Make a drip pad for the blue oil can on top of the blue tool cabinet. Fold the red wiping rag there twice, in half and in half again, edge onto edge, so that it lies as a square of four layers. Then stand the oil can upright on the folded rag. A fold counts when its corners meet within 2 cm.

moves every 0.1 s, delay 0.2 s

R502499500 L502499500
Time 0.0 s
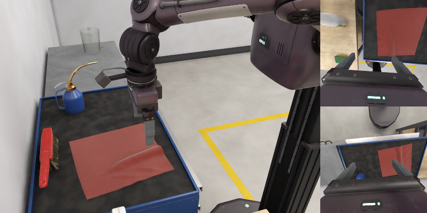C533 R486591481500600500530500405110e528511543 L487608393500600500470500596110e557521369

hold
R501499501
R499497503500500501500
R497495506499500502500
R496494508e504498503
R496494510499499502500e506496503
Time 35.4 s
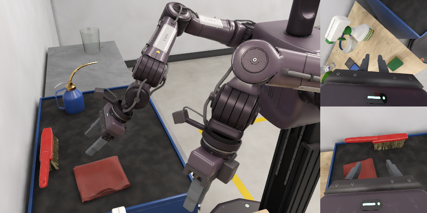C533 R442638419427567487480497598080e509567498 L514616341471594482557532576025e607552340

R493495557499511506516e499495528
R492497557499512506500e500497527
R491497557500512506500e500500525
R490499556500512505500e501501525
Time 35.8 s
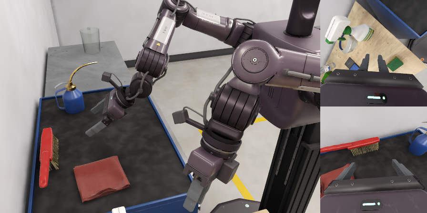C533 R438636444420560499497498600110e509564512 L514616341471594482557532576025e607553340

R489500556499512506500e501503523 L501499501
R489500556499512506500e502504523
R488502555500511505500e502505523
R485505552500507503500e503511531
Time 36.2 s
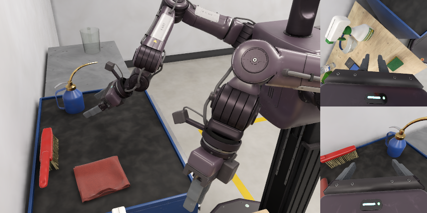C533 R433636469416553514516499599110e510565524 L514616341471594482557532576025e607553340

R483508548e505516538
R483512538e505517531
R485512525500500501500e502518519
R492507512e500513509
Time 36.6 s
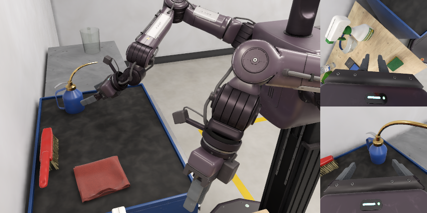C533 R426640489416551519522500598110e512571539 L514616341471594482557532576025e607553340

R498501503
hold
hold
hold
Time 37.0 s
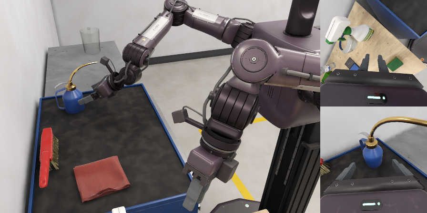C533 R423642492416550519522500598110e512574542 L514616341471594482557532576025e607553340

hold
R501499500
R501499499
hold
hold
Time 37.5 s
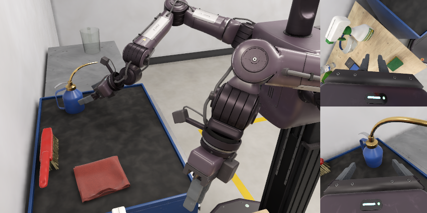C533 R423642492415550519522500598110e512574541 L514616341471594482557532576025e607553340

hold
R493504503500501500500
R485508505500502500500
R481511506500502500500
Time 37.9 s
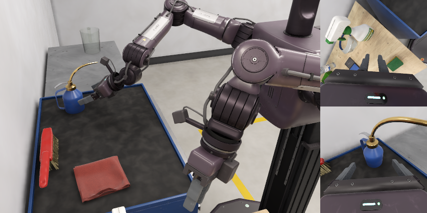C533 R422643492416550520523500597110e512574540 L514616341471594482557532576025e607553340

R479512507500502500500
R479512507
R480512506
R482510505e495514493
